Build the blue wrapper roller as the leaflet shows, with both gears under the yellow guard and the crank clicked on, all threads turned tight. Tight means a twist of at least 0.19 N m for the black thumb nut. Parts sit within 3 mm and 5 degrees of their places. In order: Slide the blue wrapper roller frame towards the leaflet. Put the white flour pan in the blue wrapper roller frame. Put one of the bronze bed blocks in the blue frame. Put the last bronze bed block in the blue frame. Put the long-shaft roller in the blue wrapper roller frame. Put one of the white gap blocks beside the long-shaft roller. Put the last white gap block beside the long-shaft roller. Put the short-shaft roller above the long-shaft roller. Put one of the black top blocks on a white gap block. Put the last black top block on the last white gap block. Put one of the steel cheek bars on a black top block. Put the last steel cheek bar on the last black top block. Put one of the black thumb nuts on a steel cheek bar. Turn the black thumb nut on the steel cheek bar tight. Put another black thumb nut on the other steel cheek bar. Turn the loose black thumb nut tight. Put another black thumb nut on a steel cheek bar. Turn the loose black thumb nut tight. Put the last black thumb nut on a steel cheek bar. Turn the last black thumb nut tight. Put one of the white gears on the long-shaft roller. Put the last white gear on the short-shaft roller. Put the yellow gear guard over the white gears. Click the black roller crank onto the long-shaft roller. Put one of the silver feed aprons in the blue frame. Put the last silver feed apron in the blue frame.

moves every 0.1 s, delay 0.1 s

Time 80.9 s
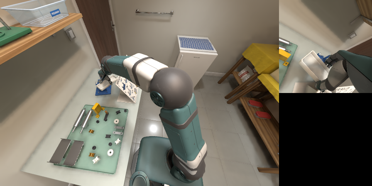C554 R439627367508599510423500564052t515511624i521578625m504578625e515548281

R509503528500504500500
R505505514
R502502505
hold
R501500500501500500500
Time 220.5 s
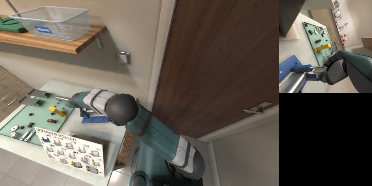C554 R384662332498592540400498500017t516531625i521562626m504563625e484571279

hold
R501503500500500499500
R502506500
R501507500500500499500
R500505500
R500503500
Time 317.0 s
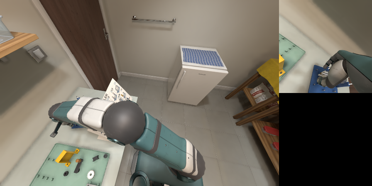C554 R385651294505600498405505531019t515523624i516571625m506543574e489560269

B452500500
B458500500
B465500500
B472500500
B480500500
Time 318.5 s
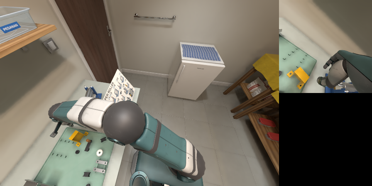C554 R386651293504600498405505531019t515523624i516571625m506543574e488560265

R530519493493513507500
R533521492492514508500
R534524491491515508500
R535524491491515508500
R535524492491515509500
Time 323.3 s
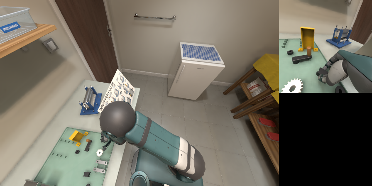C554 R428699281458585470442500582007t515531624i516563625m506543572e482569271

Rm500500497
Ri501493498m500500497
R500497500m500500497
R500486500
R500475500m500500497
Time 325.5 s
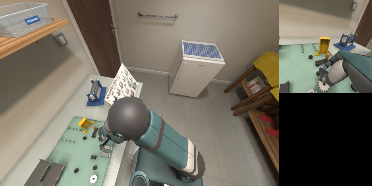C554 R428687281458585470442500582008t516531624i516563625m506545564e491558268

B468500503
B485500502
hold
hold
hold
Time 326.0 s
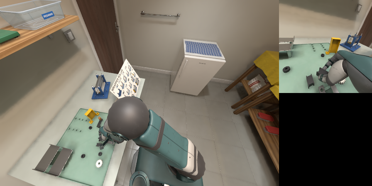C554 R428687281458585470442500582008t516531624i516563625m506545564e491558268

hold
hold
hold
R500484500
R500467501
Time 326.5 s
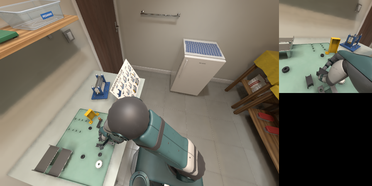C554 R428687281458585470442500582008t516531624i516563625m506545564e491558267

R498455508500502500500
R495455518500503500500
R489466532500506500500
R486479545500508500500
R484487552500509500500
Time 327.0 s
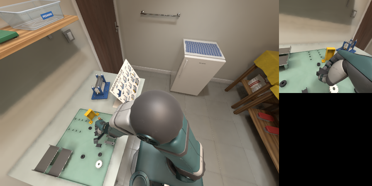C554 R425668288456585472446500584008t516531624i516563625m506545564e505547264

R484490554500509500500
R485491555500508500500
R486491555501508500500
R485491556501507500500
R485491556501507500500
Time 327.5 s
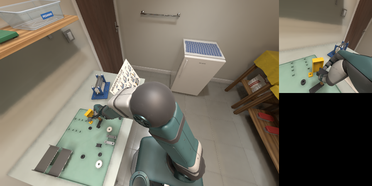C554 R416662315453585478459501591008t516531624i516563625m506545564e504551273

R485491555500507501500
R486491555500507501500
R486491555501506500500
R485491555501505500500
R485491554501505500500
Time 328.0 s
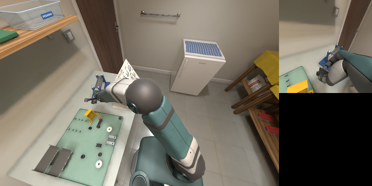C554 R408657343450585484470501595008t516531624i516563625m506545564e499558283

R485491555500505501500
R485491555500505501500
R485491555501505501500
R485494553501504501500
R486499549501504501500
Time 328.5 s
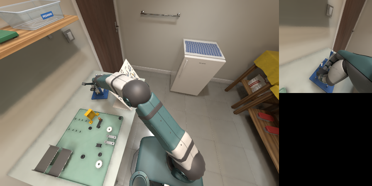C554 R399653371449585488479501598008t516531624i516563625m506545564e494573295

R491513535
R496526520
R498531508
R500528503
R501518501500500500500
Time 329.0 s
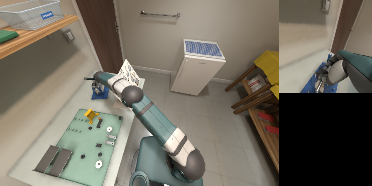C554 R394660387449585491482500598008t516531624i516563625m506545564e489591304

hold
hold
hold
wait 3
R500503498
R500505497499499499500
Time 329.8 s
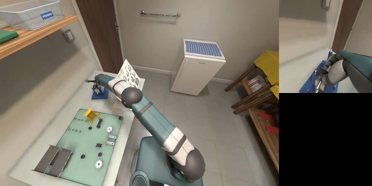C554 R394665387449585491482500598008t516531624i516563625m506545564e489593305

R500506498
R500504499
R500504500
R500503500
hold
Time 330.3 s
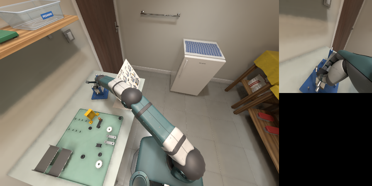C554 R394668386450586490482501598008t516531624i516563625m506545564e488595305

hold
hold
hold
R501500500500500500500t500507498m500500499
hold
hold
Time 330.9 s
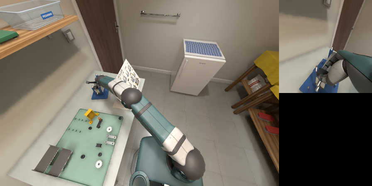C554 R395668386450586490482501598008t515531624i516563625m506545563e488595305

hold
Rt500503499i500496499
Rt501500500i500499500
Rt500498500i500502500
Rt500496500i500504500
Ri500504500
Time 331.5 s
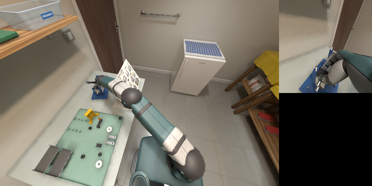C554 R395668386450586490482501598009t515530624i515564625m506545563e488595305

Rm500500501
Rt500498500i500502500m500499506
Rm500498507
Rm500499507
Rm500500505
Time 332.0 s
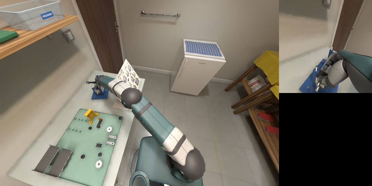C554 R395668386450586490482501598015t515526624i515568625m506543568e488595305

Rm500501504
Rm500500502
Rm500500502
R500495500
R500487500
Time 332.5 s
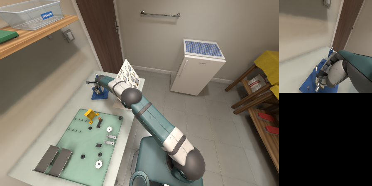C554 R395668386450586490482501598015t515525624i515569625m506543573e488595305

R500485500
hold
R500498501
hold
hold
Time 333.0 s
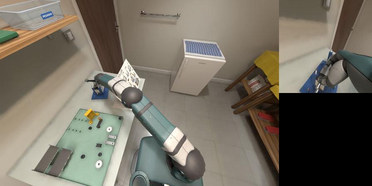C554 R394664386450586490482501598015t515525624i515569625m506543574e489593304

Rt500504500i500495500
hold
Ri500495500
Rt500503500i500495500
Rt500503500i500495500
Ri500495500
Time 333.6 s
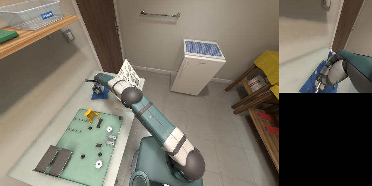C554 R394664386450586490482501598008t515529624i516563626m506543574e489593304

Rt500503500i500495500
Rt500503500
Rt500503500i500498500
Rt500503501
Rt500502500
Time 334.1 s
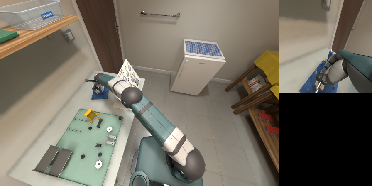C554 R394664386450586490482501598001t515534624i516557626m506543574e489593304

Rt500505499i501494498
Rt500502500i500499500
Ri500501500
hold
hold
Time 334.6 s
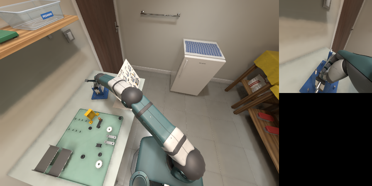C554 R394664386450586490482501598000t515537624i516555625m506543574e489593304

hold
R501502500
R501504500
R500505500
R500505500
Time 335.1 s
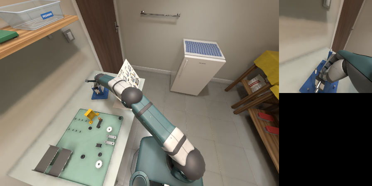C554 R395665386450586490482501598000t515537625i516556625m506543574e489593305

R500505499
R500506499
R500505500
R500505500
R501505500
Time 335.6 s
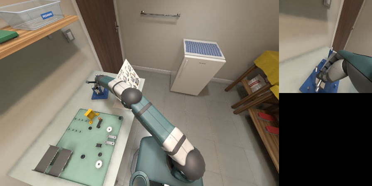C554 R394668386450586490482501598000t515537625i516556625m506543574e488595305

R501505500
hold
hold
R501491499t500488500i499514500
R504479496t500485500i499520500
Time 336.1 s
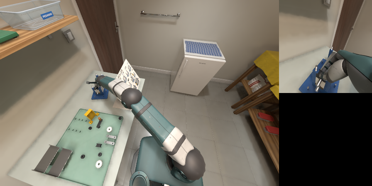C554 R395669386450586490482501598000t515537625i516556625m506543574e488595305

R512470489i499516500
R521471481i500506500
R522475481i500499500
R517481484
R509490491
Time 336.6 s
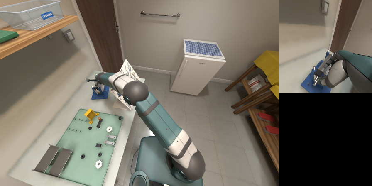C554 R402655380449586491482500598020t515522625i515572625m506543574e493578300

hold
hold
R500500500
R500499500500500500500 B499500500
B494500499
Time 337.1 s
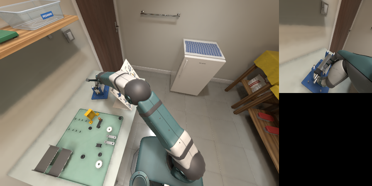C554 R404654378450586490482501598020t515522625i516572625m506543574e495574298

B484500498
B472500497
B461500497
B451500496
B443500494
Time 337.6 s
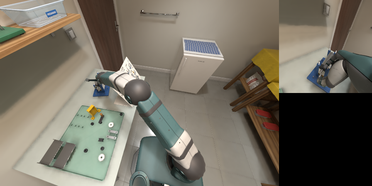C554 R403654378450586490482501598020t515522625i516572625m506543574e496574300

B437500493
B433501492
B431501492
R501500500 B432500494
B435500495
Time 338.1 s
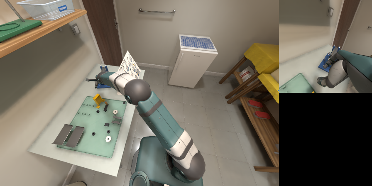C554 R404654378450586490482501598020t515522625i515572625m506543574e496574302

B439500493
B446500493
B456500495
B466500496
B477500498
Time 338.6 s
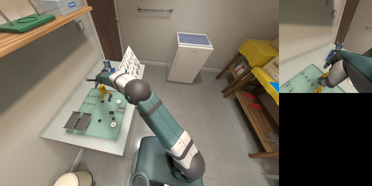C554 R404654378450586490482501598020t515522625i516572625m506543574e496574301

B489500499
hold
hold
hold
hold
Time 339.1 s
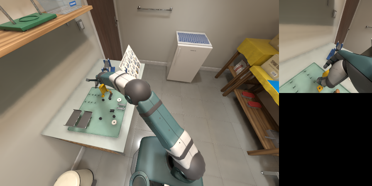C554 R404654378450586490482501598020t515522625i516572625m506543574e495574298

hold
hold
hold
hold
R508510490
R517521480500500501500
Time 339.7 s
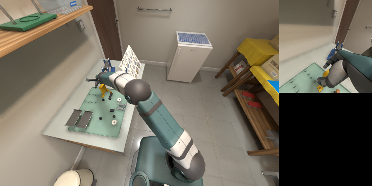C554 R404654378450586490482501598020t515522625i516572625m506543574e495574298

R523529472
R526533468500500501500
R527536467500500501500
R527536466499501502500
R527535466
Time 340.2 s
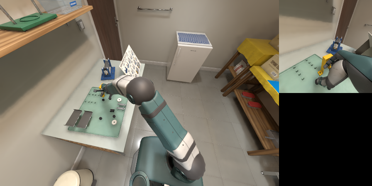C554 R415668365448585491482500598020t515522625i515572625m506543574e498568295

R526535467500500501500
R526535467500500501500
R526535467
R523531471499500501500
R518524477
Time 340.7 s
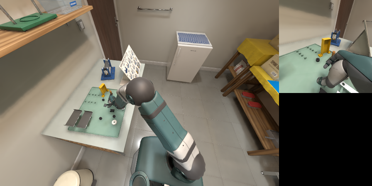C554 R429687348446583491483500599020t515522625i515572625m506543574e497568294

R510514487
R504505495
hold
hold
hold
hold
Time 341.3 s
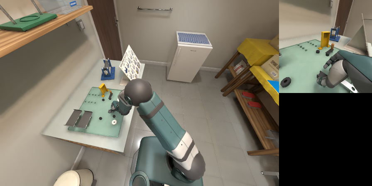C554 R434693341445583490483500599020t515522625i515572625m506543574e496570295

hold
R500511500
R500519501500501501500
R500516501
hold
hold
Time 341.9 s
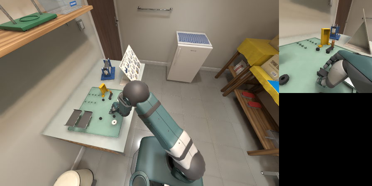C554 R434699341444583490484500599020t515522625i515572625m506543574e494575297

hold
Rt500506500i500496500
hold
Rt500506500i500496500
Rt500505500i500496500
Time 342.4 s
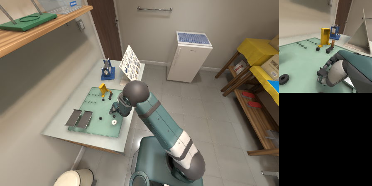C554 R434699342444583491484500599014t515527625i516569625m506543574e494575297

Rt500505500i500496500
Rt500504500i500495500
Rt500505500i500495500
Rt500503499i500497499
Rt500506498i500494498m500500498
Rt500508497i501493497m500500497
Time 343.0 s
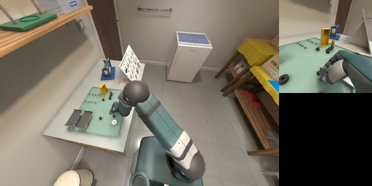C554 R434699342444583491484500599008t515531625i515565626m506543574e494575297

Rt501509498i501492498m500500497
Rm500500497
Rt501508498m500500497
Rm500500497
hold
R501497501m500500497
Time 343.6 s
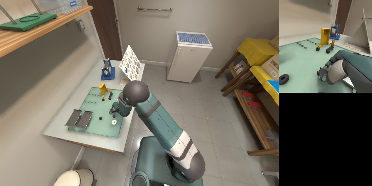C554 R434699342444583491484500599006t515533624i515565625m507543569e494575297

R501484502
R503469506500501500500
R508461519500504500500m500500497
R514462532500506500500
R516463539500507500500
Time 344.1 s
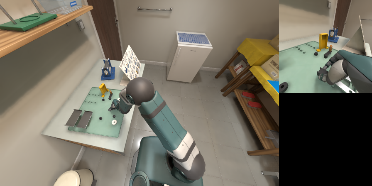C554 R436688345444583492486500599006t515533624i515565625m507543565e499567295

R517463540500508500500m500501499
R518463541500508500500
R519464541500507500500
R519464542500507500500
R519463541500507500500
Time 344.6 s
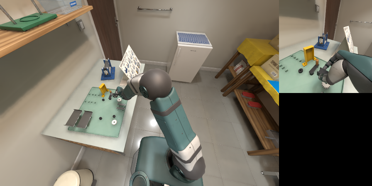C554 R444669366443582499499500600007t515533624i515565625m507544563e510559294

R519463541500507500500
R519463542500506500500
R519464542500506499500
R519464541500506500500
R518464541501506500500
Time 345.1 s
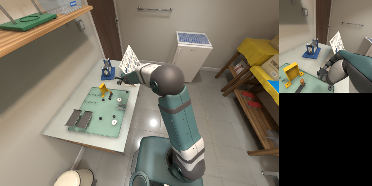C554 R453650387444583506511501599007t515533624i515565625m507544563e518555295

R519463541501506500500
R519464542500505500500
R518465540500505500500
R516469536501504500500
R514474529501503500500
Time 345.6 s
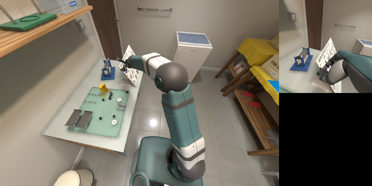C554 R462632409445583511521501598007t515533624i515565625m507544563e522557299

R509485516500502500500
R504495506
hold
hold
hold
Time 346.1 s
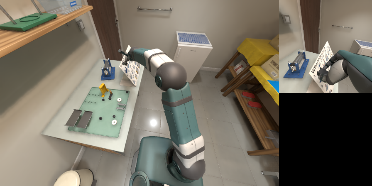C554 R465625417446583513524501597007t515533624i515565625m507544563e523559302

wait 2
B502500500
B507500500
B516500501
B525500502
B533500503
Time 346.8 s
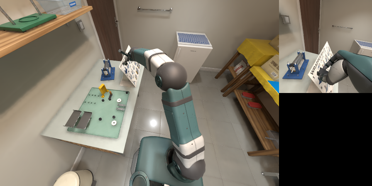C554 R465624417446583514524500597007t515533624i515565625m507544563e523559303

B540500504
B548500504
B555500504
B561500505
B565500506
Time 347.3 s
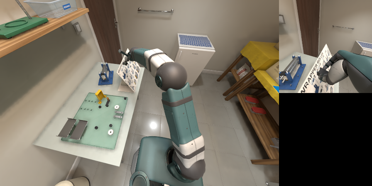C554 R465625417446583513524500597007t515533624i515565625m507544563e523559303

B568501506
B571501505
B573500504
B574500503
B574500506
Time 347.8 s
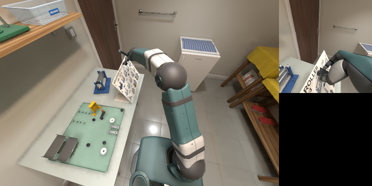C554 R465625417446583513524500597007t515533624i515565625m507544563e523559302

B572501506
B570501506
B567500504
B563500503
B557500504
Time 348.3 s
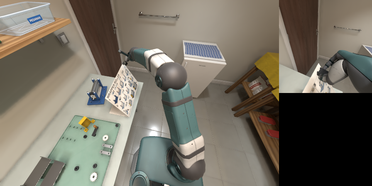C554 R465625417446583513524500597007t515533624i515565625m507544563e523559302

B550500505
B543500503
B536500503
B529500502
B520500502
